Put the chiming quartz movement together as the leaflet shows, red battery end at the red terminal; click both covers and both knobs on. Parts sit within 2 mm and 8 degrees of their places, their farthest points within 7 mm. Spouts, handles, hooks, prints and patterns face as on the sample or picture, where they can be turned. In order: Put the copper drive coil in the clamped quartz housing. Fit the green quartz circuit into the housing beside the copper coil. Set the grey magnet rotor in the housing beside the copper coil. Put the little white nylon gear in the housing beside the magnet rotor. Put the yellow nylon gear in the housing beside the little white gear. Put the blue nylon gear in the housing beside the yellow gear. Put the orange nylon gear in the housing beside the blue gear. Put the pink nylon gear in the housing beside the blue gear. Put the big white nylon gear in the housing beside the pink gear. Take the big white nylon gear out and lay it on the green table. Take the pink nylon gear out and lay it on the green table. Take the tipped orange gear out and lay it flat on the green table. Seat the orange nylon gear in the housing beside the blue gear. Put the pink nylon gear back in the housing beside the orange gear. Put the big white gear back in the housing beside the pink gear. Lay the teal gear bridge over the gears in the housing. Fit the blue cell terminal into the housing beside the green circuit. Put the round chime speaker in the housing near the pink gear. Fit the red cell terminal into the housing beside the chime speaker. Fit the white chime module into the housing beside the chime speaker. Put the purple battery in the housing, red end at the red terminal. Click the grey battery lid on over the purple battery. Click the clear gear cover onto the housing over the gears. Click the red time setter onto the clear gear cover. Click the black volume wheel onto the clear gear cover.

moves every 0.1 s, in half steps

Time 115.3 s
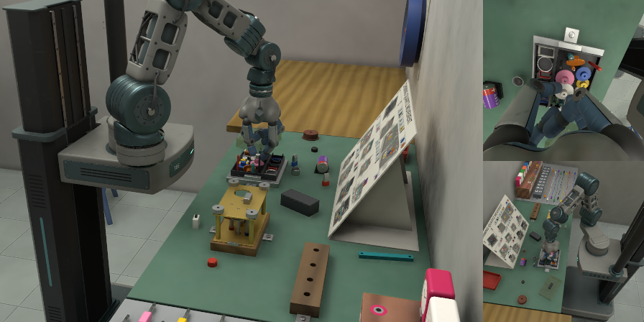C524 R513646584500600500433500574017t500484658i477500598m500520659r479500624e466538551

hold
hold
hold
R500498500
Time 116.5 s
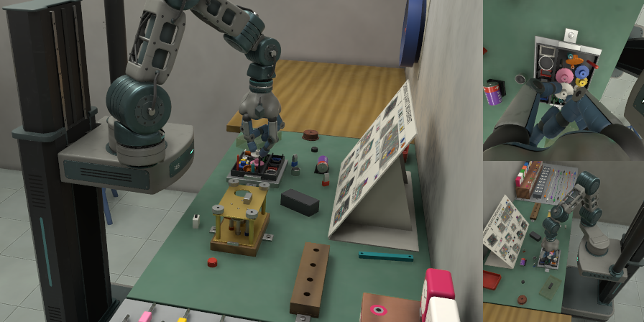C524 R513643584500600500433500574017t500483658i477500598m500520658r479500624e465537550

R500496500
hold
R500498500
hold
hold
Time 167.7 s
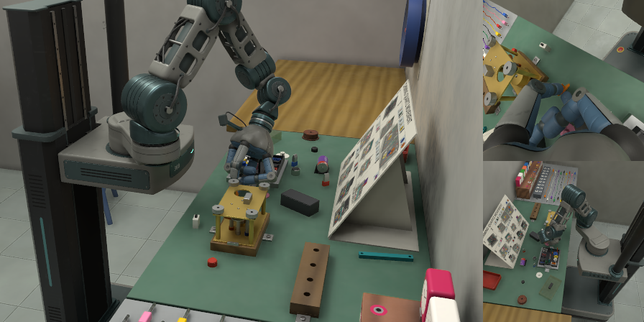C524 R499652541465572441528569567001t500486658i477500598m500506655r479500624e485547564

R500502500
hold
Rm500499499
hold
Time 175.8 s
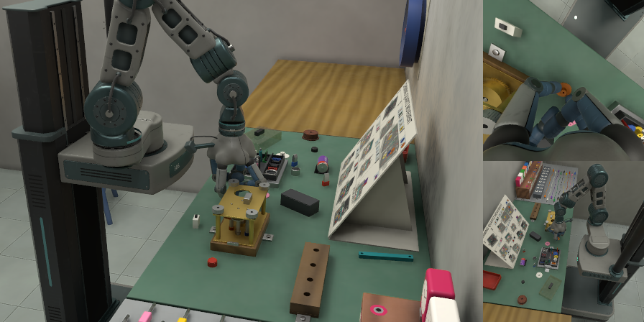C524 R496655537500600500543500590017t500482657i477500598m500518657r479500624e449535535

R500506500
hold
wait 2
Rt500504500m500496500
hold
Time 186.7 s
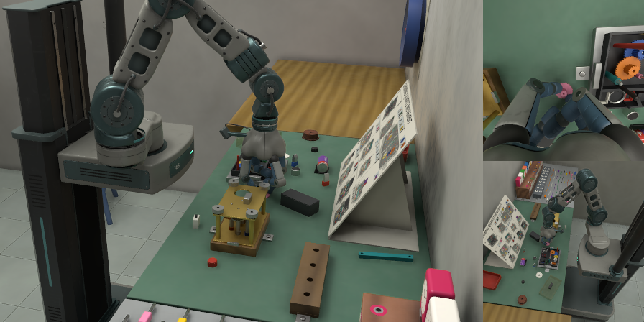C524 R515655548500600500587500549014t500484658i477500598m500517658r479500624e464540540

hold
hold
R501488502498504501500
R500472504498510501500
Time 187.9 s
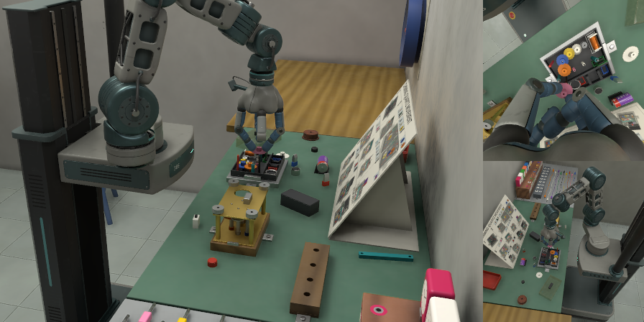C524 R513635570499600499600501500014t500484657i477500598m500517658r479500624e456535543

R498526549501526502500
R498536542500524500500
R498538529500516500500
R499530514500510500500
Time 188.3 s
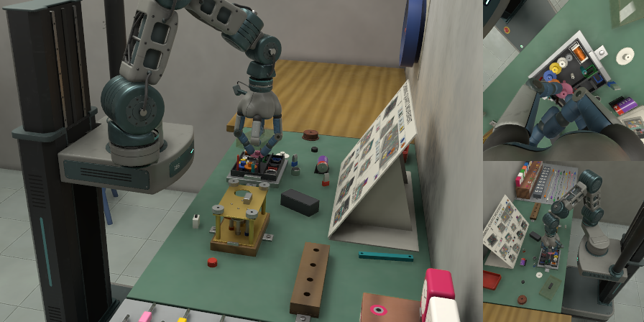C524 R512642578498600499599502486014t500484657i477500598m500517658r479500624e461537547

R500518504
hold
R500502500
hold
hold
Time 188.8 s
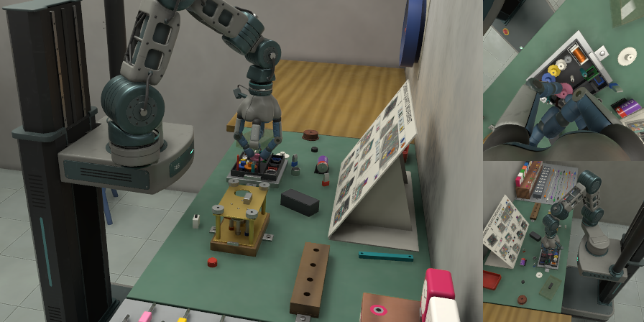C524 R512644578498600499599502484014t500484657i477500598m500517658r479500624e463537548

hold
R500502500e494506501
R499506498
R497506499
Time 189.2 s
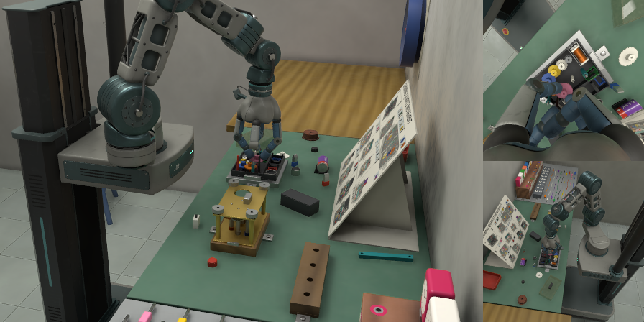C524 R512644578498600499599501484014t500484657i477500598m500517658r479500624e462538548

R500506500
R500506500
R500506500
R500506500
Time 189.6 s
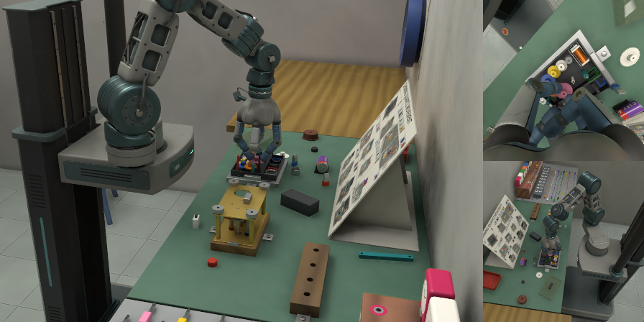C524 R512646578498600499599501484014t500484657i477500598m500517658r479500624e463538549

R500506500
R500506500
R500506500
hold
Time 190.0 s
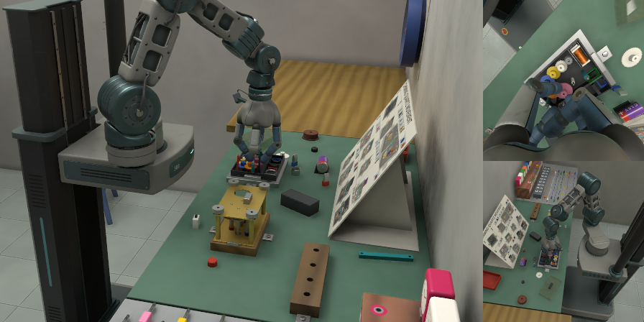C524 R512647578498600499599502484014t500484657i477500598m500517658r479500624e463539549

R500502500
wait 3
Rt500492500m500508500
Rt500489499m500507499
Rt500489500
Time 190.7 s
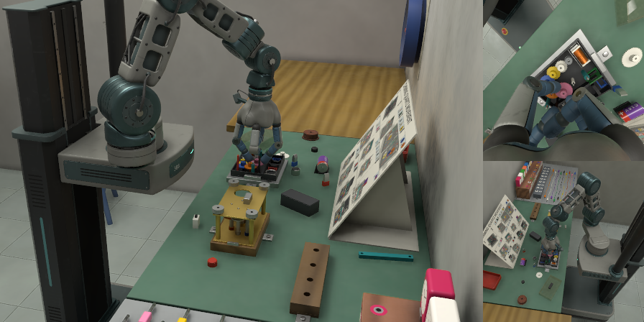C524 R512647578498600499599501484024t500478657i477500598m500521657r479500624e463539549

Rt500499500m500503500
Rt500505501m500499500
hold
Rt500504500
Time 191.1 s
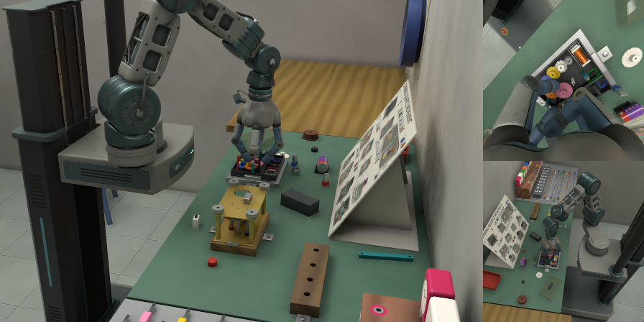C524 R512647578498600499599501484026t500478658i477500598m500523657r479500624e463539549

hold
hold
R499490503
R500478509
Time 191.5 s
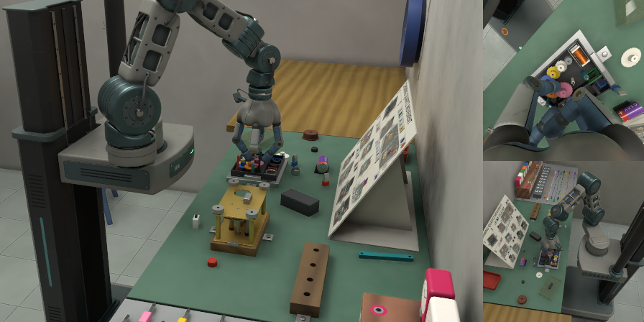C524 R512646578498600499599501484023t500480657i477500598m500522657r479500624e463539549

R508474530
R517480555
R527488577500500500500
R537496590501498497500
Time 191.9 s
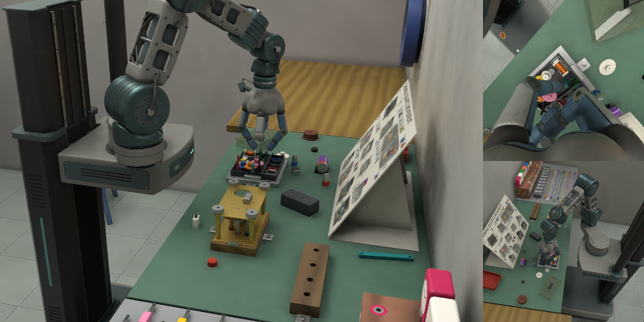C524 R516642591499600499599501484023t500480657i477500598m500522657r479500624e467539552

R547508591
R554520584502496499500
R554528568502496499500
R546532550
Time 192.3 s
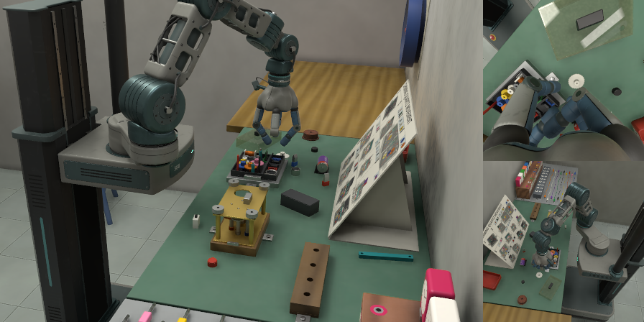C524 R527646607499600500599501487023t500480657i477500598m500522657r479500624e480545564

R532532532
R520526519
R509514508e504516507
R502506503e499510503
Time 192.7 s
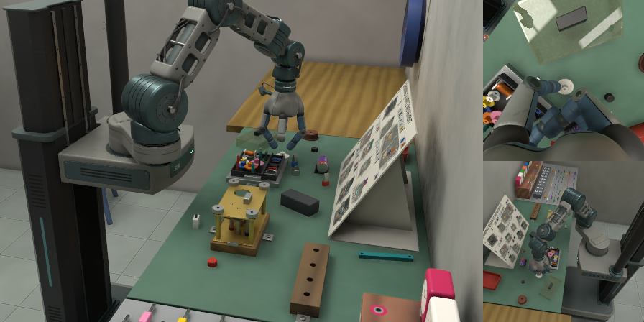C524 R531651611500600500599500487023t500480657i477500598m500522657r479500624e485549569

hold
hold
hold
hold
R503508501
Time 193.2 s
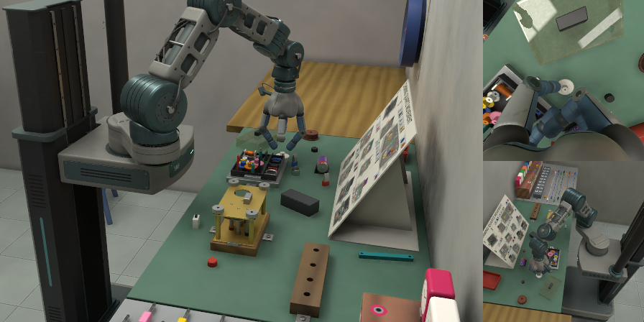C524 R531651611500600500599500487023t500480657i477500598m500522657r479500624e485549568

R505516502
R505520502500498500500
R503520501
R500514500
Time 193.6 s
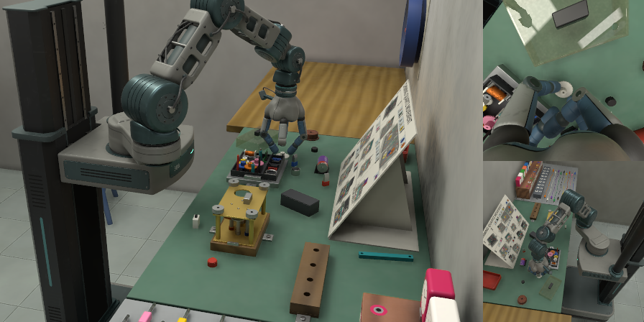C524 R532655611500600500599500488023t500480657i477500598m500522657r479500624e487551570

hold
hold
R499500498
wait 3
Rt500504500m500496500
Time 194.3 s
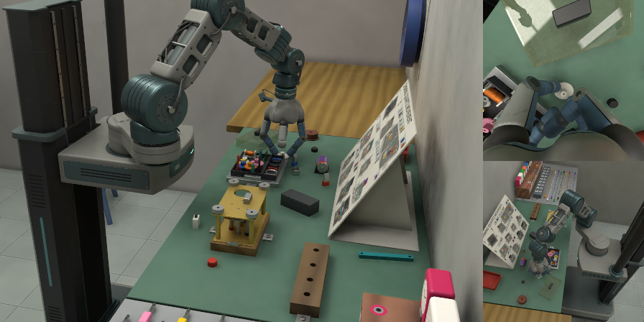C524 R531655611500600500599500488023t500480657i477500598m500522657r479500624e487551570

hold
hold
hold
Rt500502500m500498500
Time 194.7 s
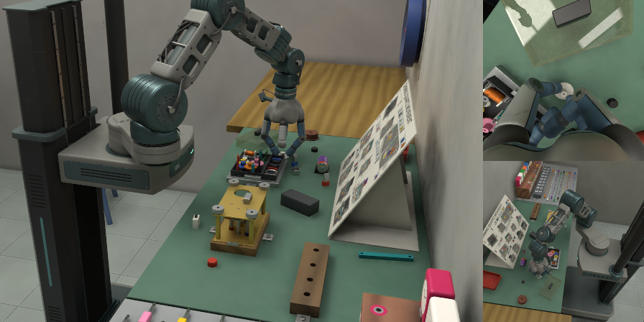C524 R532655611500600500599500488017t500483658i477500598m500519657r479500624e487551570

Rm500497500
Rt500503500m500495500
Rt500503499m500494499
Rm500493498
Rt500504497m500493496
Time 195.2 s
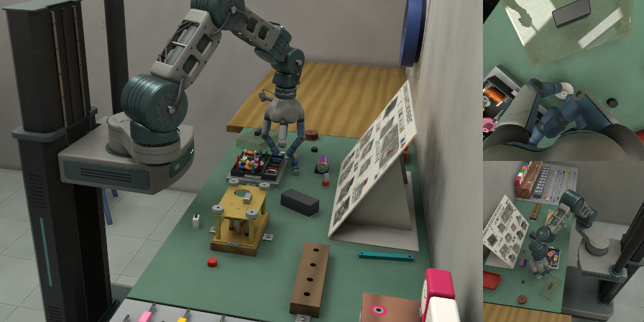C524 R532655611500600500599500488016t500484658i477500598m500519659r479500624e487551570

hold
Rt500505496m500495496
hold
R500494500500502500500
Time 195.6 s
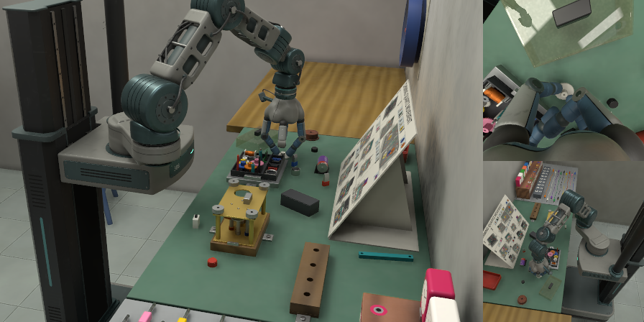C524 R531655611500600500599500488017t500484656i477500598m500520658r479500624e487551570

R499482498500504500500
R495468491500508500500
R485458478500512500500
R476452465500518500500
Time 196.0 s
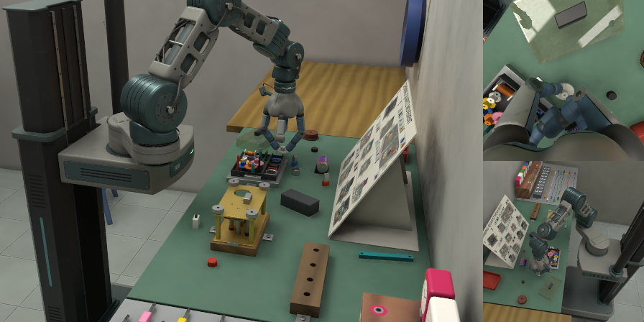C524 R530650609500600500598500482017t500485656i477500598m500520658r479500624e484548567

R470450455500526500500
R467456450498530501500
R462464445498530501500
R459476443498528501500
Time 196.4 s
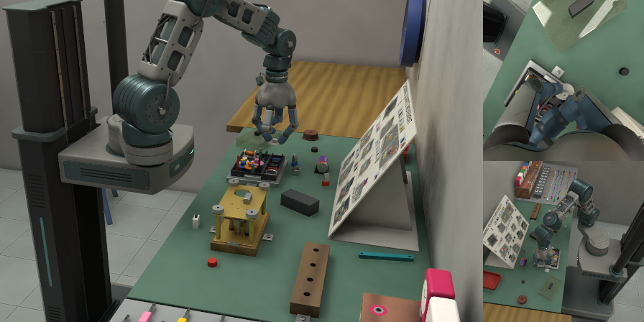C524 R523641599500600500593500463017t500485656i477500598m500520658r479500624e474542558

R458486441498526501500
R460498445498524501500
R466508452498518501500
R476514465501512502500
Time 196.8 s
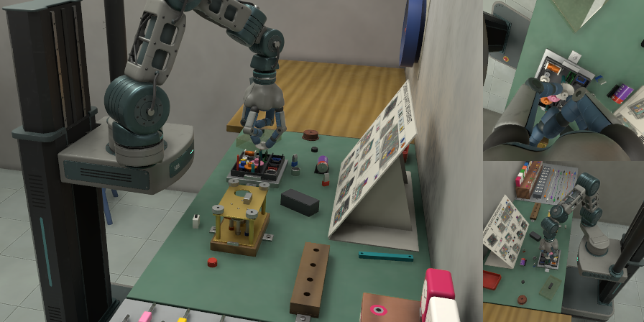C524 R515640587500600499585499448017t500485656i477500598m500520658r479500624e464538551

R487518482501506502500
R493516492498504501500
R498510497
R500504500500500500500
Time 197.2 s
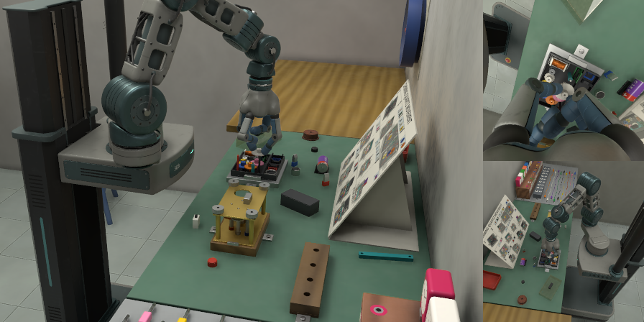C524 R513643584500600499584500445017t500485656i477500598m500520658r479500624e464538550

hold
hold
hold
R498502501499500498500
R497504502497500499500
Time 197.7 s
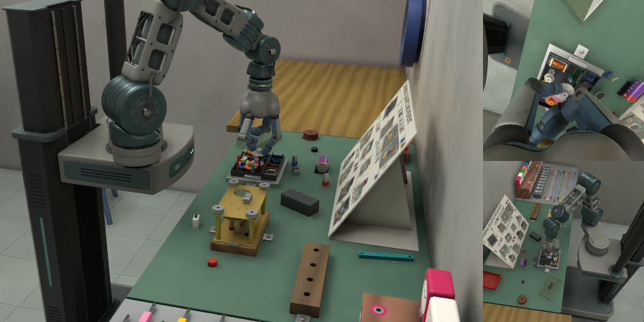C524 R513643585500600499584499445017t500485656i477500598m500520658r479500624e464538551

R497506502497500499500
R500508500
R500508500
R500506500
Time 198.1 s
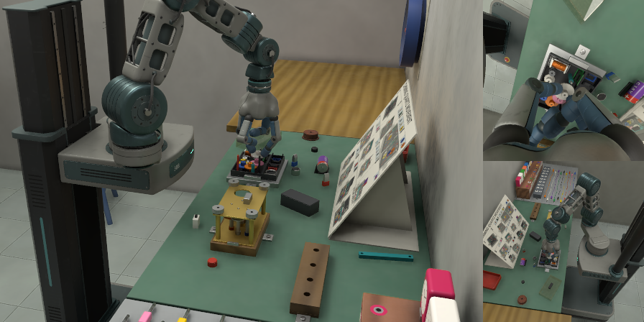C524 R513644585500600498584499445017t500485656i477500598m500520658r479500624e464539551

R500506500
R500506500
R500506500
R500506500
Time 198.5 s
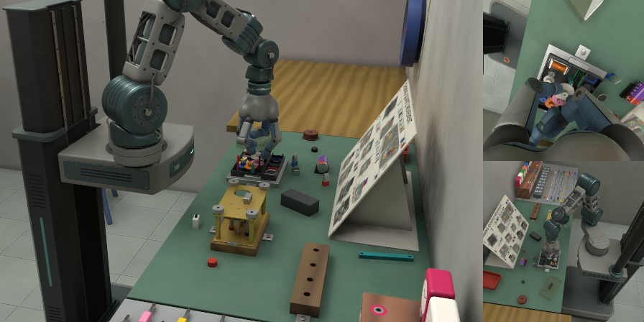C524 R513646585500600498584499445017t500485656i477500598m500520658r479500624e465539552

R500506500
R500506500
hold
R500502500
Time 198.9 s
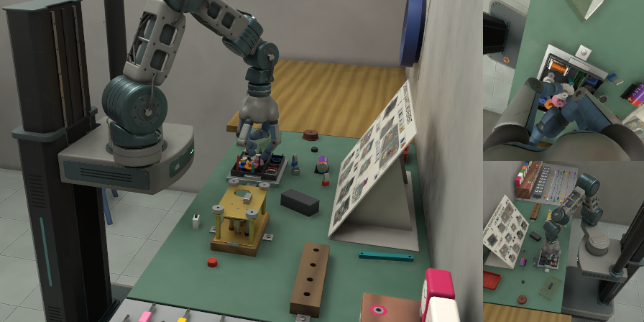C524 R513647585500600498584499445017t500485656i477500598m500520658r479500624e465539552

hold
hold
Rt500496500m500499499
Rt500494500
Rt500493500m500499499
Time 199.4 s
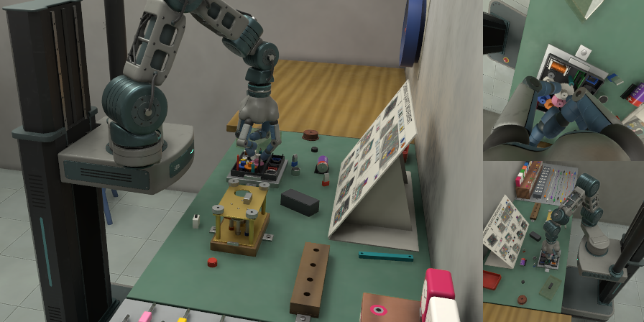C524 R513647585500600498584498445020t500480656i477500598m500520657r479500624e465539552

Rt500497500m500499499
Rt500502500
Rt500504500
Rm500499500
